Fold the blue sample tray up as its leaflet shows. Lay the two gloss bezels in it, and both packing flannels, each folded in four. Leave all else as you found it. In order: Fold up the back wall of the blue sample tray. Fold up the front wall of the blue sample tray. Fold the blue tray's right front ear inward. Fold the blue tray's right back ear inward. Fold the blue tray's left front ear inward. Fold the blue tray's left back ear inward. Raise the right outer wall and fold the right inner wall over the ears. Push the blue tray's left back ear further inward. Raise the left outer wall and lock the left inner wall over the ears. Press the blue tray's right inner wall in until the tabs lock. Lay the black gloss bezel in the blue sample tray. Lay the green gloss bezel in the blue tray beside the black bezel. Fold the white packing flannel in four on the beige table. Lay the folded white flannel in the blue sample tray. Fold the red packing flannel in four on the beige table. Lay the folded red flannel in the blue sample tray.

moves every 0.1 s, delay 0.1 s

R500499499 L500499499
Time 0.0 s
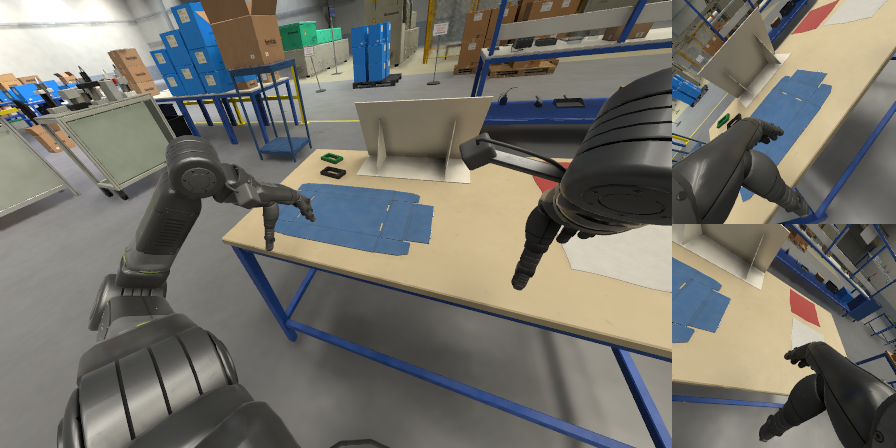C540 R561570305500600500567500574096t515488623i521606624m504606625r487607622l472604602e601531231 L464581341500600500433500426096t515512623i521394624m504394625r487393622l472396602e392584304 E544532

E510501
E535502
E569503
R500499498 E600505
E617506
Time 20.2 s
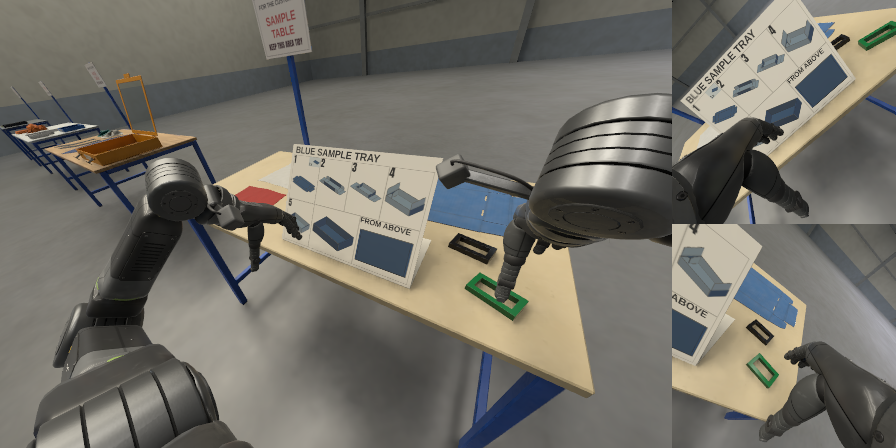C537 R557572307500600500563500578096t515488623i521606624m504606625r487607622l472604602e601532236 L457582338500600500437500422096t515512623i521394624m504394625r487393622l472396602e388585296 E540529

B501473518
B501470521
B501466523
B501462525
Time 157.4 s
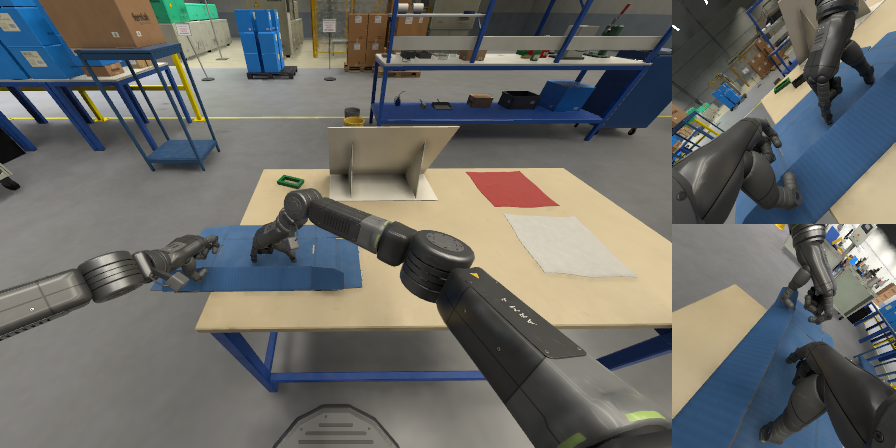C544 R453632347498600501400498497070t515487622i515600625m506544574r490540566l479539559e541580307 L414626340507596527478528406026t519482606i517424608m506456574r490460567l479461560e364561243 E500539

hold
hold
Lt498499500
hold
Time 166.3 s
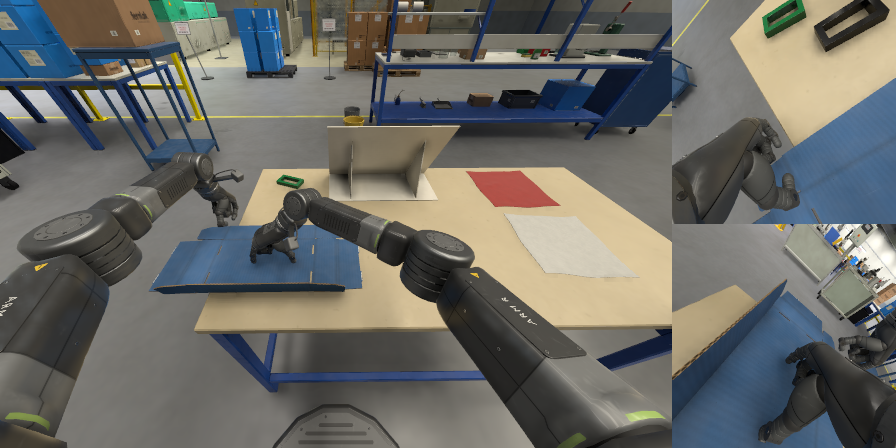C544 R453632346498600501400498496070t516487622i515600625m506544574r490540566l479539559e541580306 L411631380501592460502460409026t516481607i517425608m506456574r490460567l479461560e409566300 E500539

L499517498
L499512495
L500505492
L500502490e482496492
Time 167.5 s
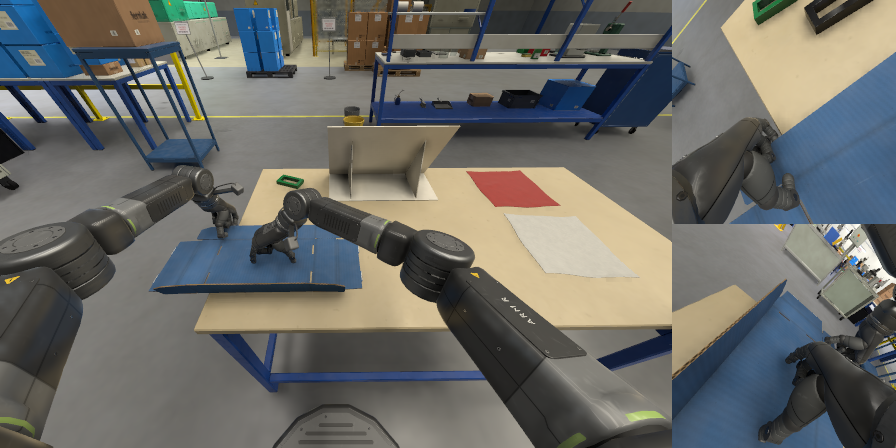C544 R453632346498600500400498497070t516487622i516600625m506544574r490540566l479539559e541580306 L411635374501592460502460408027t516481607i516423608m506456575r490460567l479461560e401567295 E500539

L500486498
L500486497i500505498
L500486496501500500500
L500486494503500500500i501507497
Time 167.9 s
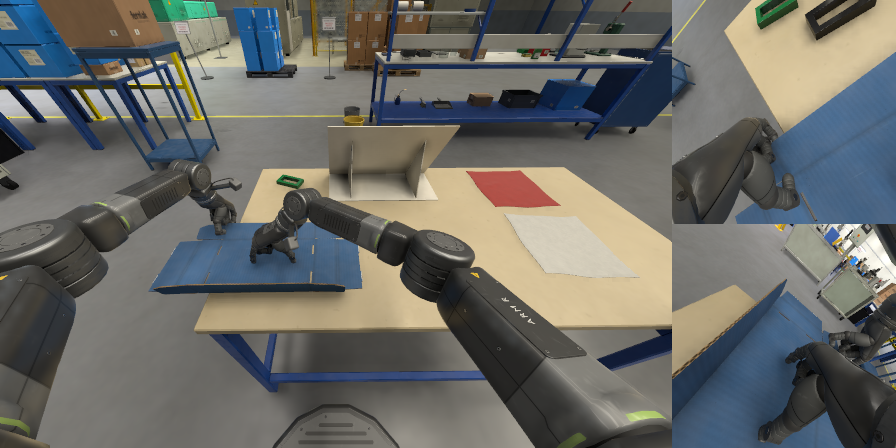C544 R453632346498600500400498496070t516487622i516600625m506544574r490540566l479539559e541579306 L412631373501591459502459409028t516481607i516421609m506457574r490460567l479461560e399565294 E500539

Ri500491502 L500486493504500500500i501508497
Rt500506501 L500486491505500500500
L500487490505500500500i501509496
L500489489505500499500i501510496
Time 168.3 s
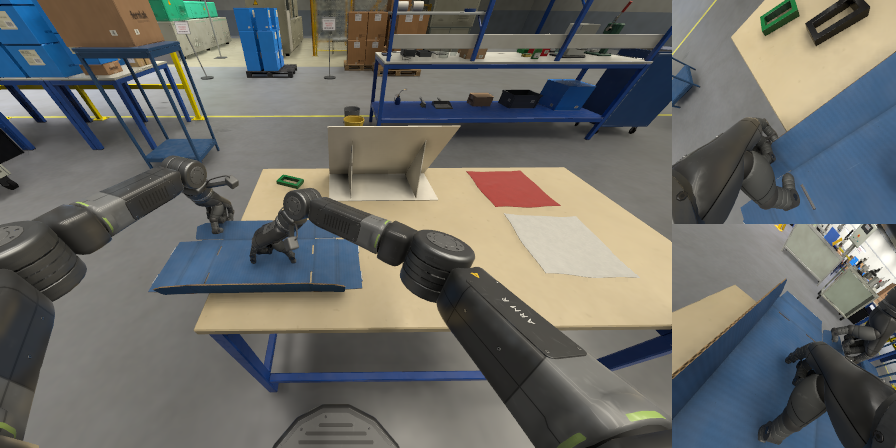C544 R453632346498600500400498496070t517487622i516600625m506544574r490540566l479539559e541579306 L412627371500593463502463407027t516481607i516421609m506457574r490460567l479461560e394563290 E500539

L500491488504500499500m500499501
L500492487504500500500i501510496
L500493486504500500500i501510496
L500495486504500500500i501510496
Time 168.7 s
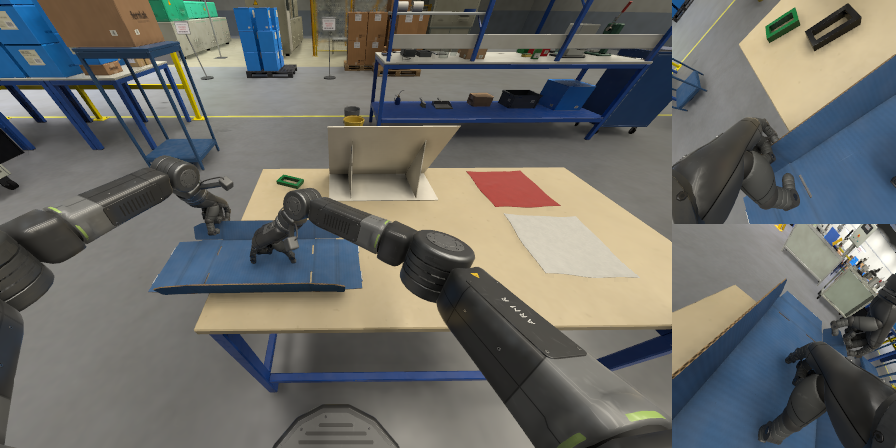C544 R453632346498600500400498496070t516487622i516600625m506544574r490540566l479539559e541580306 L412624367500595468502468405027t516481607i516423608m506457574r490460567l479461560e387562285 E500539

Ri499491502 L500496485504500500500e485495485
R504519498500501498500 L501498485504500500500i501509497m499500501
L501499485504500499500
Rt500506501 L501500485504500499500m500500499
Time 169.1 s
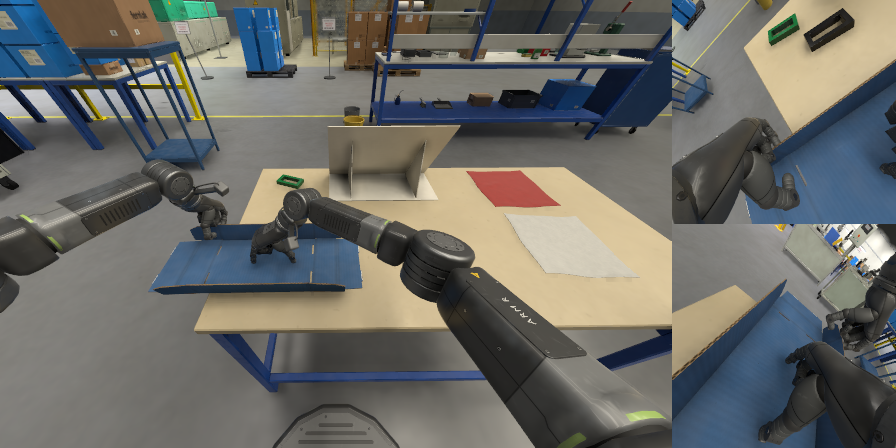C544 R453632346498600500400498496070t516487622i515600625m506544574r490540566l479539559e541579306 L412622362500596473502473404025t516481607i516425607m506456575r490460567l479461560e382560279 E500539

L500502485504500500500
Ri500492501 L500504485503500500500
L500504489502500500500i500506499
Li500505499
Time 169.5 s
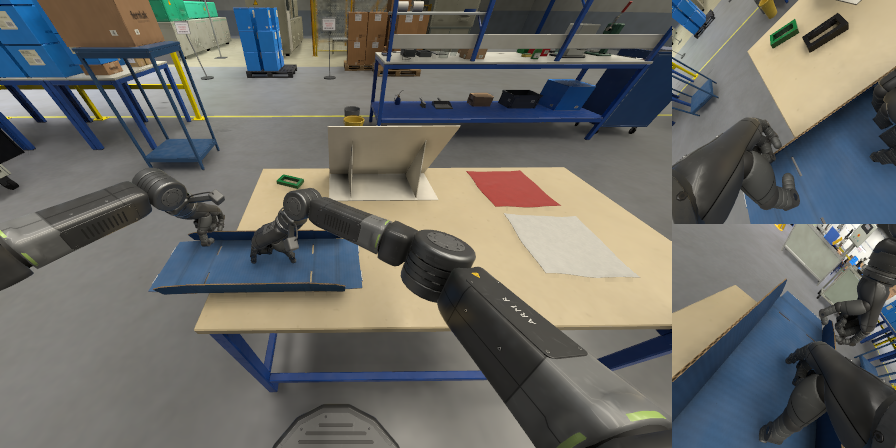C544 R453632346498600501400498497070t515487622i515600625m506544574r490540566l479539559e542580306 L412623357500598478502478402024t516481607i517427606m506456574r490460567l479461560e378560274 E500539

Rt501506501 Li500504500
Ri501491502
Li500503500
Rt502506501 Li500502500
hold
Li500501500
hold
Li500501500
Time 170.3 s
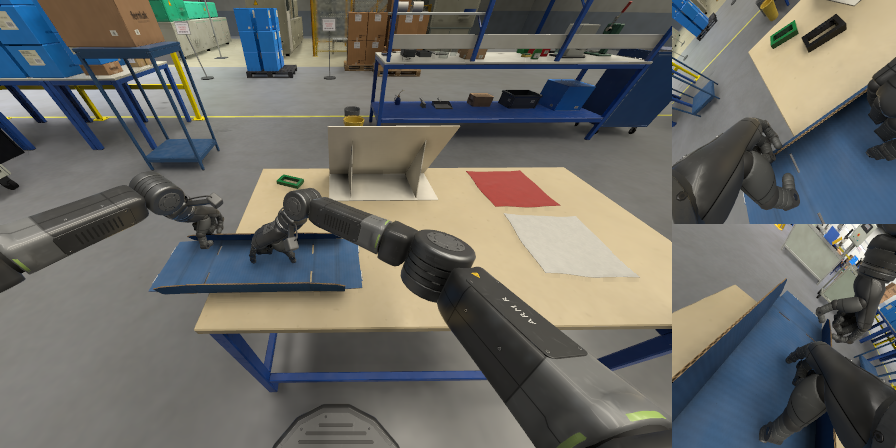C544 R453632346498600501400498497070t515487622i515601625m506544574r490540566l479539559e542580306 L412623356501598479502479402025t516481607i517427607m506456574r490460567l479461560e377561273 E500539

Li499500500
L501504497
L501505495
L501507494i499500501
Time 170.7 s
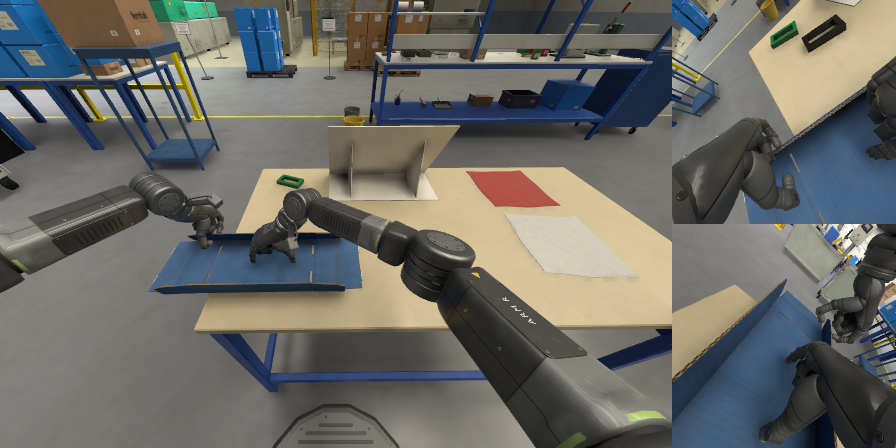C544 R453632346498600501400498497070t515487622i515601625m506544574r490540566l479539559e541580306 L412623356501598480503480402025t516481607i516425607m506456574r490460567l479461560e377561272 E500539

L501508493
Rt503505501 L501508493
L501509493
L501509494
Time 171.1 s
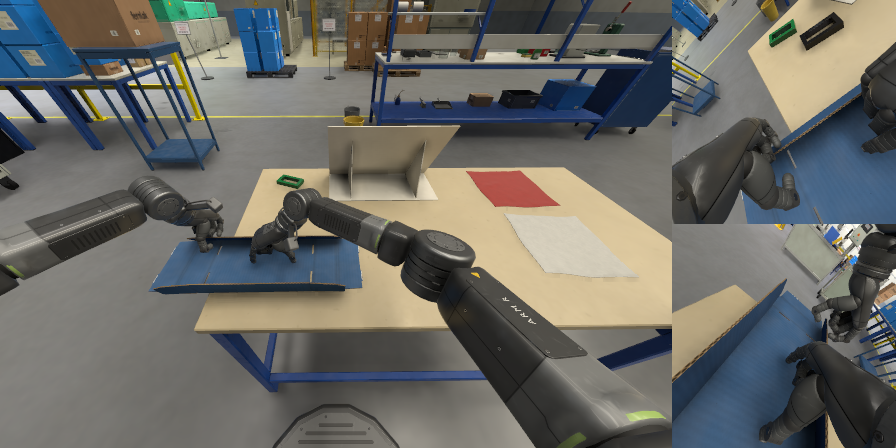C544 R453632346498600501400498497070t515487622i515601625m506544574r490540566l479539559e541580306 L412624354500598480503480402026t516481607i516425607m506456574r490460567l479461560e376561271 E500539

L500509495
L500508496i499501502
hold
hold
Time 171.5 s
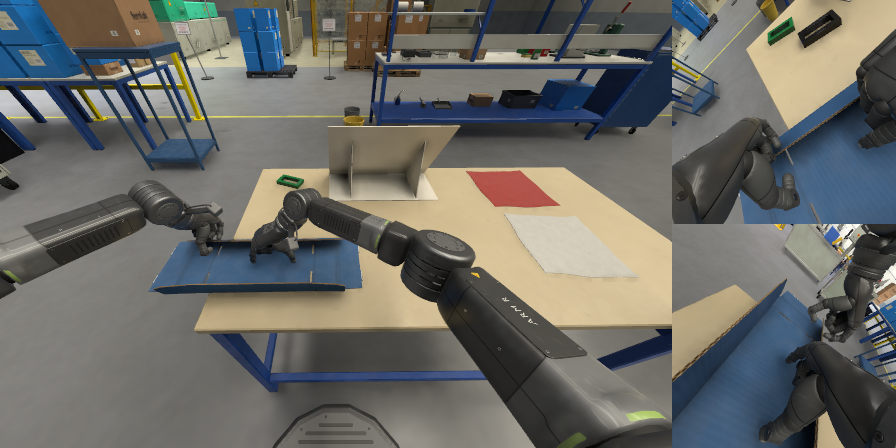C544 R453632346498600501400498497070t515487622i515601625m506544574r490540566l479539559e541580306 L412625352501598480502480402025t516481607i516426607m506456574r490460567l479461560e375561270 E500539

L500500501500500500500
Li499499501
hold
Ri501491502
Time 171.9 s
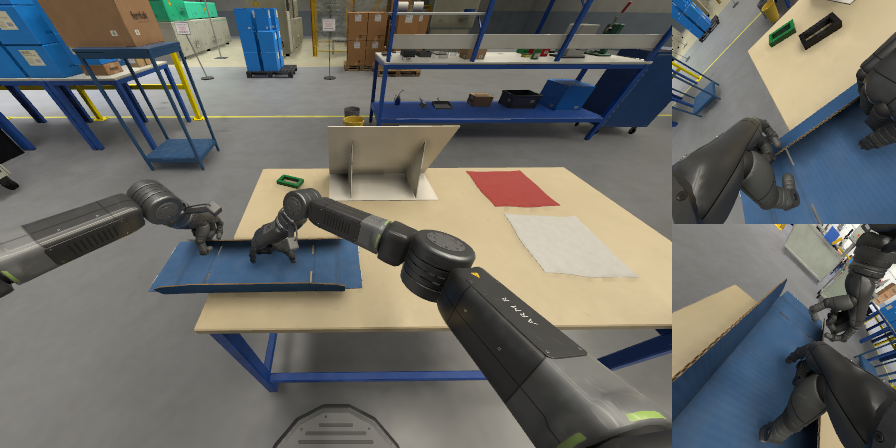C544 R453632346498600501400498497070t515487622i515601625m506544574r490540566l479539559e541580306 L412625353501598481502481402026t516481607i516425608m506456574r490460567l479461560e375561270 E500539

hold
hold
Rt503505501
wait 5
L500501506497500500500
L499499511495500501500i500501500
L500497517493500501500
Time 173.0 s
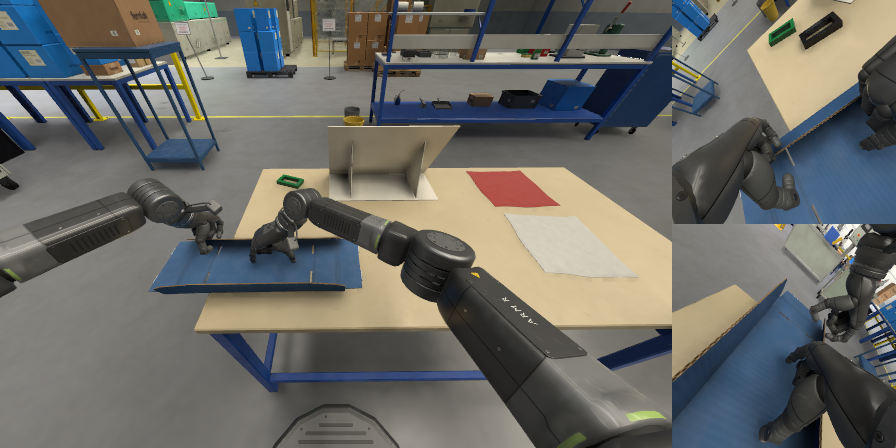C544 R453632346498600501400498497070t515487622i515601625m506544574r490540566l479539559e541580306 L412624354501598479502479402026t516481607i516425608m506456574r490460567l479461560e375561270 E500539

L500497519492500500500t500503500i500498499
L501498521492500500500t499505503i498494503
Ri501491502 L500499521492500500500t500502500i499496500
L500502521492500500500t499506506i499494507m500500501
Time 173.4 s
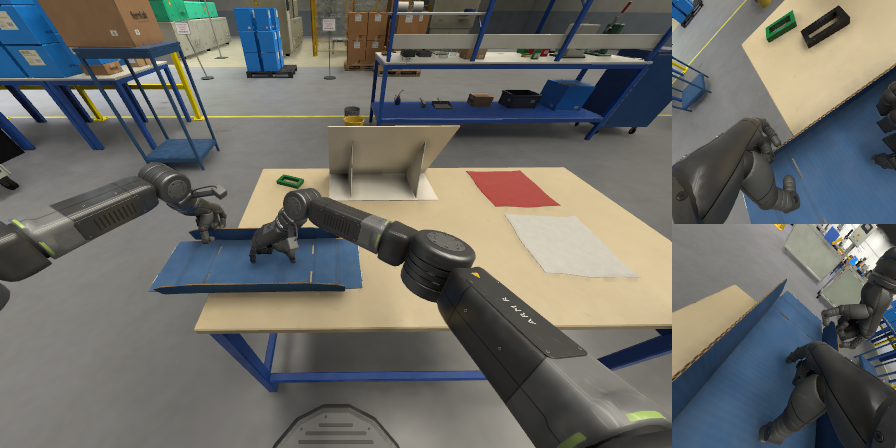C544 R453632346498600501400498497070t515487622i515601625m506544574r490540566l479539559e542580306 L412623360501595470502470405031t516485608i515421609m506456573r490460567l479461560e381561278 E500539

L500504519492500500500i499497504
L496504512t499507510i500493512
L490502504i500499504m500500502
L485500498499500500500t500504506i501495508
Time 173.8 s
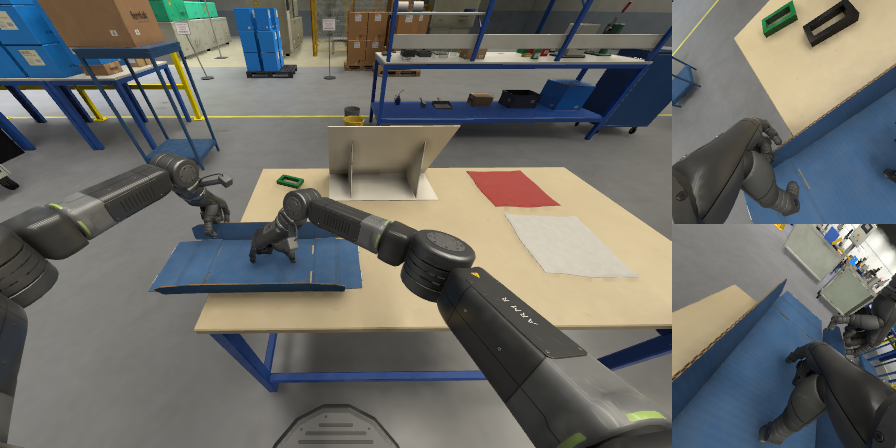C544 R453632346498600501400498497070t516487622i516601625m506544574r490540566l479539559e541580306 L411623366501592462502462408042t515492617i514413619m506456574r490460567l479461560e389562287 E500539

L485498497i500499502
L486497498t500505505i500493505
L486497498t500502503i500499502m500500499
L486497499t502505503i501495502
